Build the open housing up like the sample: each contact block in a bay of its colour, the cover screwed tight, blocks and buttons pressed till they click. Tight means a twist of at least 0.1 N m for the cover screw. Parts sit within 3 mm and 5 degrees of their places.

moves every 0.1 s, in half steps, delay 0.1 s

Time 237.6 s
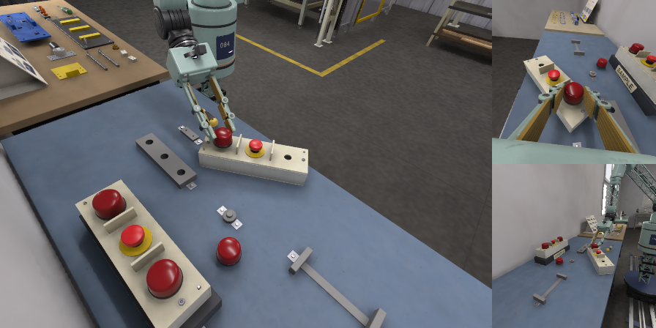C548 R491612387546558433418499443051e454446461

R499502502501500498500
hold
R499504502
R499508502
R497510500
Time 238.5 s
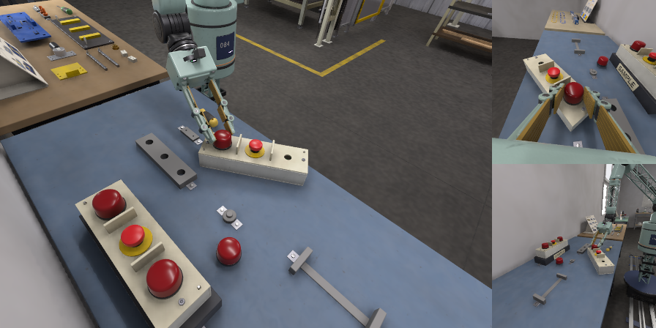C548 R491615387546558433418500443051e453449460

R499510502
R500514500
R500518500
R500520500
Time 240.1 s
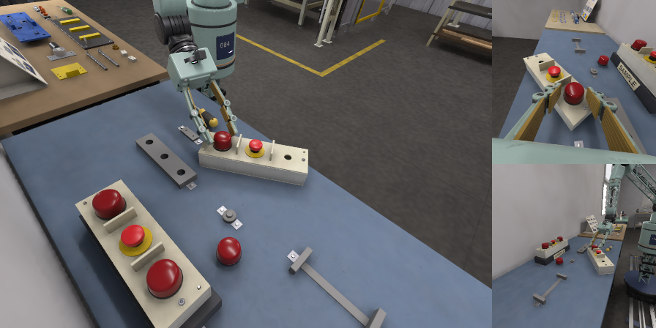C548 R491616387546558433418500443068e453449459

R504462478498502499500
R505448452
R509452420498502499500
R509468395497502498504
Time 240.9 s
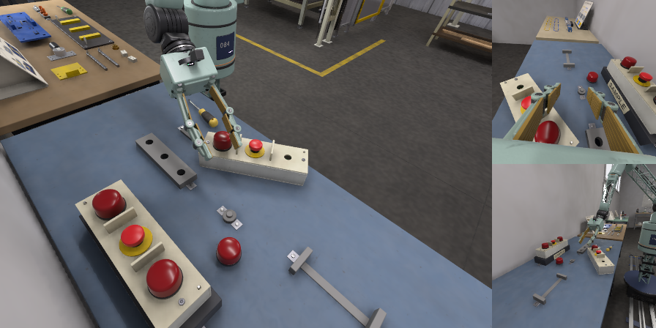C548 R495604355546556431417500444072e458450458

R513518381494506498500
R514522382494506498500
R514534386494506498500
R515542395491506499500
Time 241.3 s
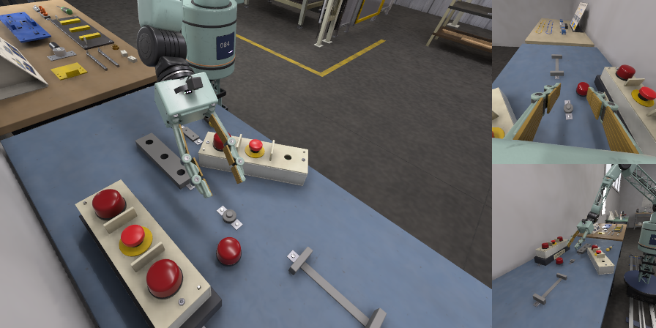C548 R497608329546554430416501446072e460464449

R514552413
R510556438494506498500
R506542465494506498500
R502528487
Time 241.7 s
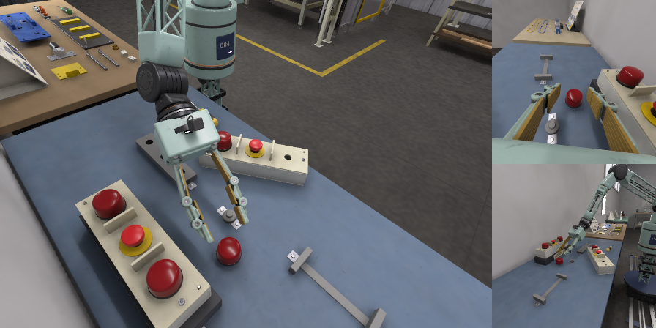C548 R499619312546552428415501447072e462480442

R501512498
hold
hold
hold
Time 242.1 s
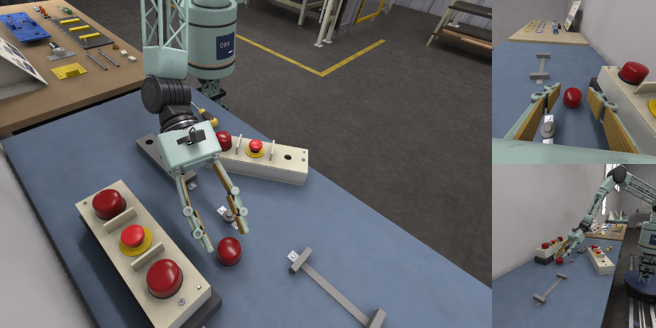C548 R500621311545551426415500448072e463482441

hold
R502510501
R502520501
R502528497
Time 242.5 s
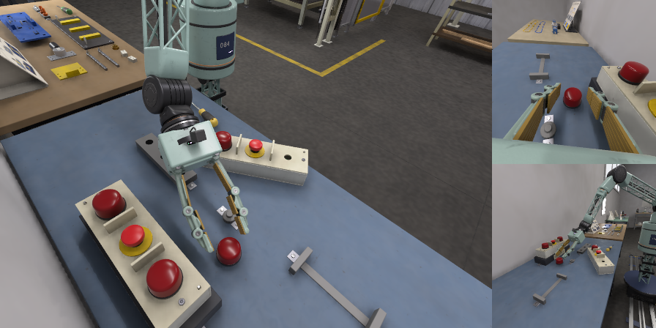C548 R500622311545551426414500448072e463482441

R503528492498500499500
R504522491
R505514494
hold
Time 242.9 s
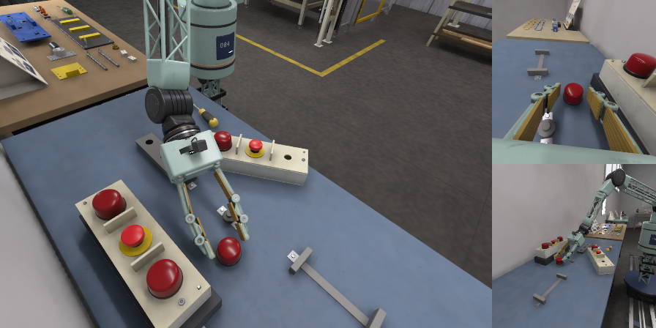C548 R500628310545550426414500448072e463488439

R501500498
hold
R500500500500500500470
hold
hold
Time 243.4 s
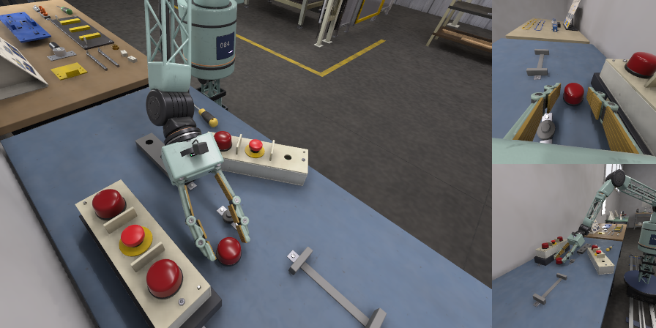C548 R501628309545550426414500448072e463488439

hold
hold
hold
hold
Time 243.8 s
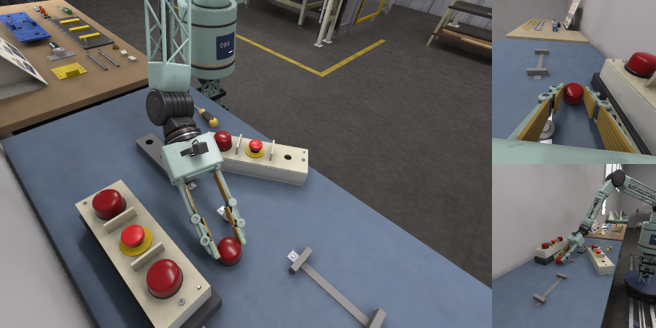C548 R501628309545550426414500448052e463488439

hold
R502486501
R504468505497496500500
R516448526496486502500
R528436550495476504500
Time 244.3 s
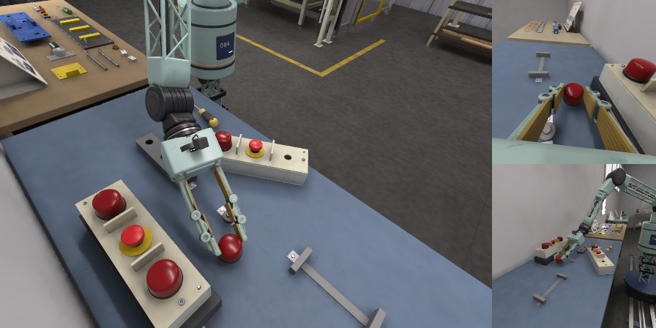C548 R502622311547549426416498445052e463483441

R542434575496468502500
R553442590500466500500
R557454598503464500500
R559462602503462500500
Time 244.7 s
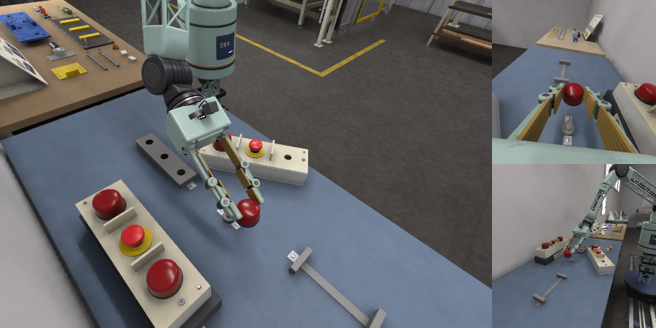C548 R511610327558548434427495432052e463472446

R559470605504462498500
R561476606507462498500
R561484606507460498500
R562492609507458498500
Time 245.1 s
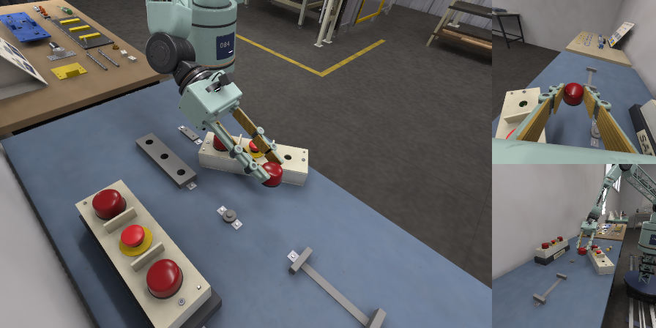C548 R525604352573550453448496414052e464460452

R561504606507458498500
R557518601507456498500
R542536575505458496500
R525546548505466496500
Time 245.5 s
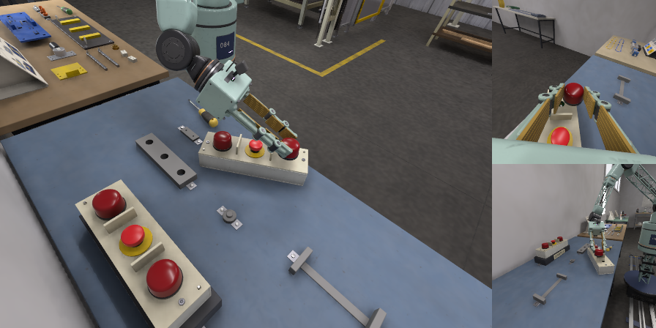C548 R537607373583551477474498403052e466461451

R509538521505480496500
R502522507501492498500
R499508502
hold
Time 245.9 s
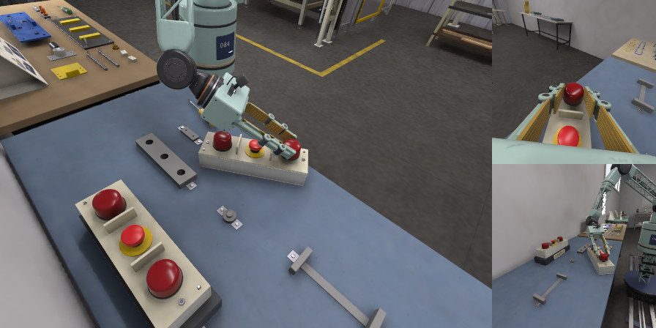C548 R539612375585550486483500401052e466468447

hold
hold
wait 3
R497502500
R496502502501500498500
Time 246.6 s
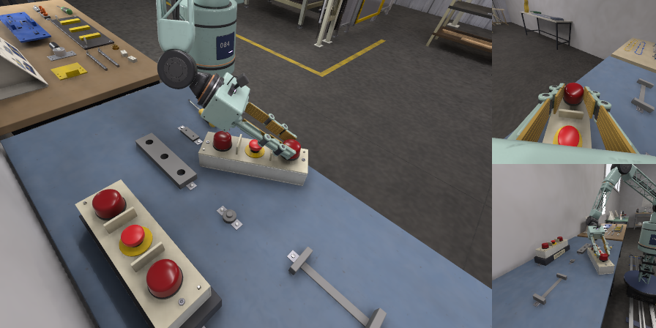C548 R539612376585550485483500401052e466468448

R499504502
R500508500
R500510500
R499510502
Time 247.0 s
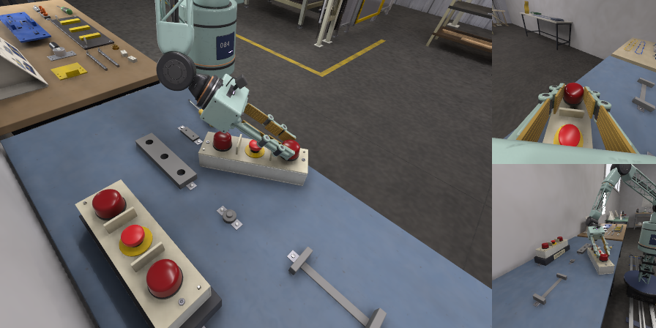C548 R538614376586550486483501401052e466469447

R500510500
R500512500
R500512500
R499510502
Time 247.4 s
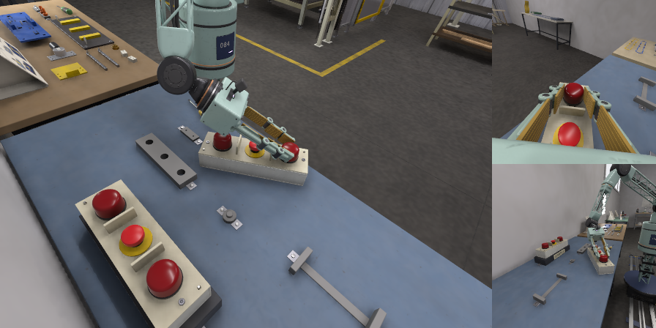C548 R538616376586549486483500401052e465471446

R499514502
R500518500
R500520500
R500520500
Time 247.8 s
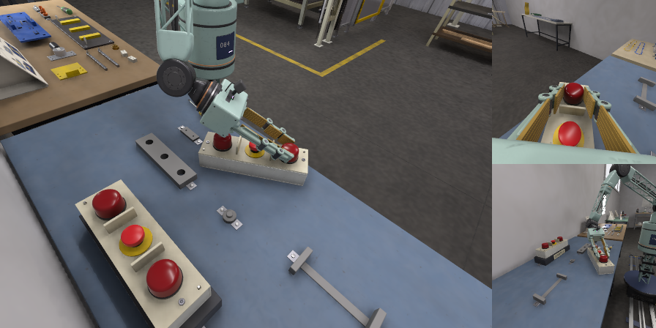C548 R538616376587548485483500401052e465472445

R502522501
hold
hold
R502512501
R503502500502500504516
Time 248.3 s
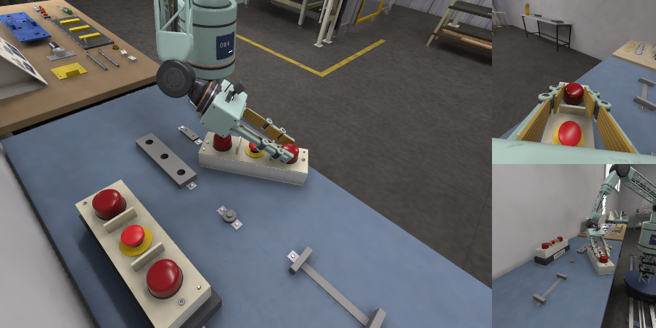C548 R538616376587548485483500401052e465472445

R503500500
hold
hold
hold
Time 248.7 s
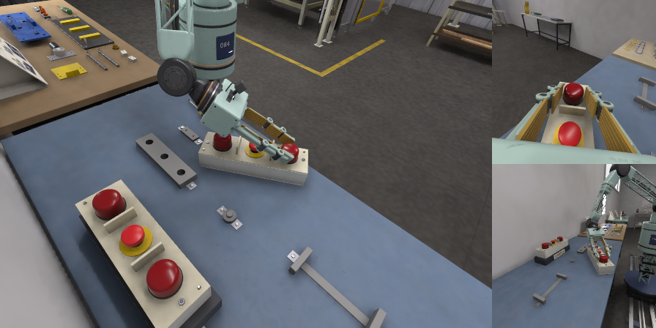C548 R539616376586549486483500401068e466471446

hold
hold
R500492500
R500478500
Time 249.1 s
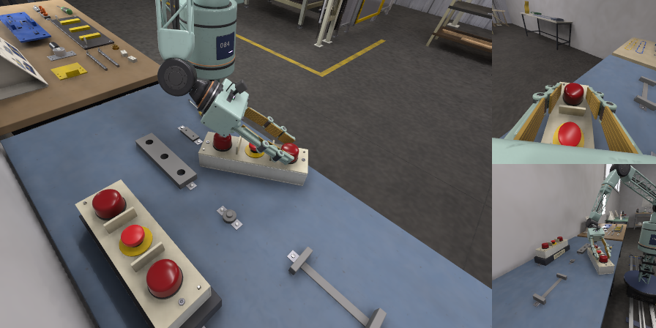C548 R539616376586549486483501401068e466471446

R499448502
R498422503500500500540
R493402520499500502540
R486402539502500501540
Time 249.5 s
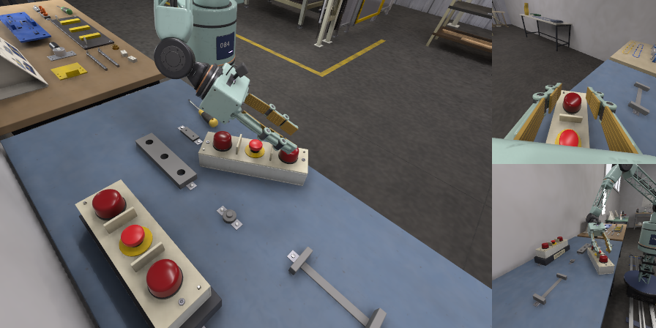C548 R538603377586549485482500402068e465463450

R479408559500498500540
R476424567500498500540
R482446556501496498540
R488466536504496498538
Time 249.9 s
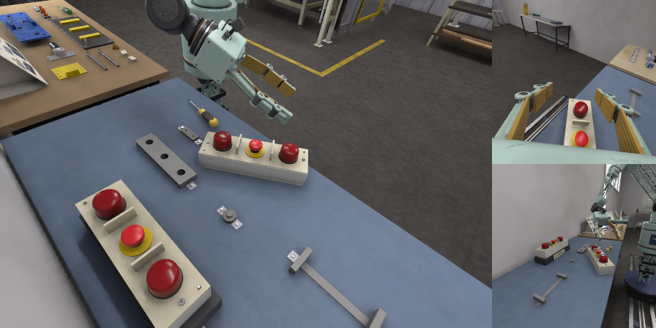C548 R533583390585550483481499402127e462440465

R495488514
R499496504
hold
hold
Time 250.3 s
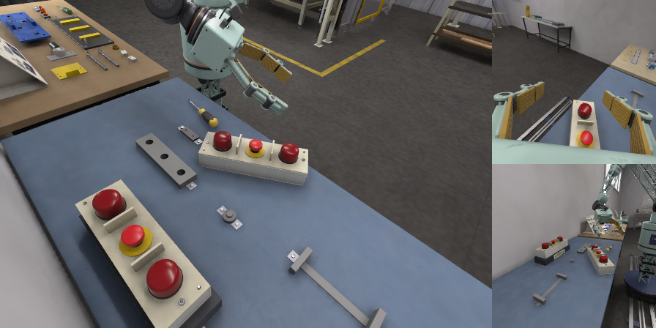C548 R533582392585550485482501402150e462439467

hold
hold
hold
hold
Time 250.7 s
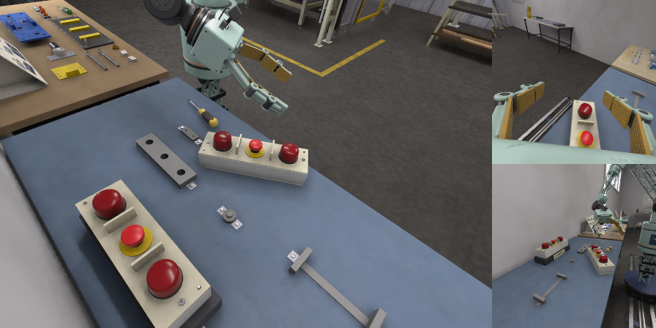C548 R533582392586550485483501402150e462439466

hold
hold
hold
hold
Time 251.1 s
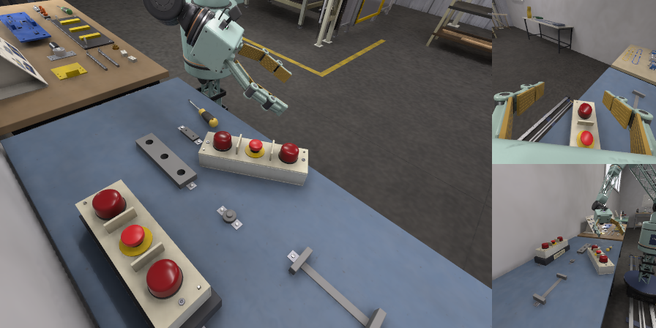C548 R533582392586550485483501402150e462439466

hold
hold
hold
hold
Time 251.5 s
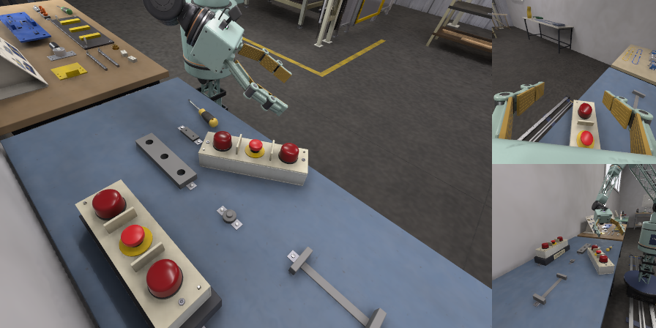C548 R533582392586550485483501402150e462439466

done
